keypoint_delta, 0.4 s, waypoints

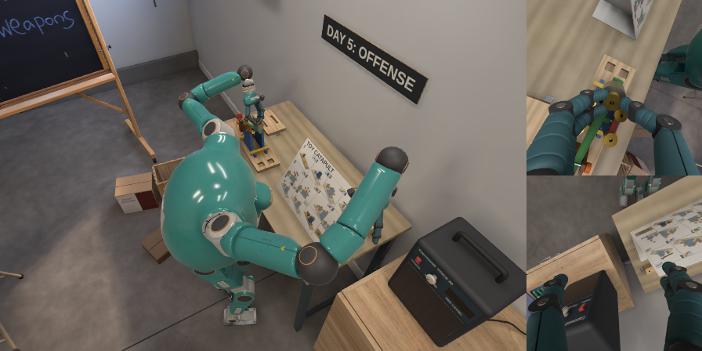R 302 775 522, 0 100 0, -9 0 100, 126, tips 0 -75 146, 12 74 147, -12 74 147. L -39 982 1228, 21 91 -36, -67 -13 -73, 14, tips 0 15 144, 12 -16 146, -12 -16 146. Base. Camera 1204, 0 75 66, 100 1 0

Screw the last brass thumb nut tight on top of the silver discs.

R500500500i500500500m500500500 L500499499508503512493497488t500469481i500526488m500526488
